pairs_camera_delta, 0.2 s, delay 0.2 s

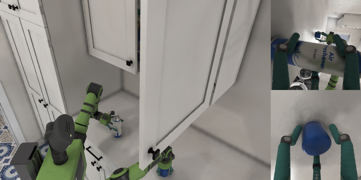R 174 484 1213, 9 74 67, -3 -67 74, 67. L -110 261 1441, 89 40 -21, 38 -92 -14, 78. Camera 1089, 0 -84 -55

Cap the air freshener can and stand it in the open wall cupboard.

R: position x=-1 y=-2 z=-1 grip=-23 | L: position x=+0 y=-1 z=-1 rotation rx=+0.0 ry=+0.4 rz=+0.2 grip=-10
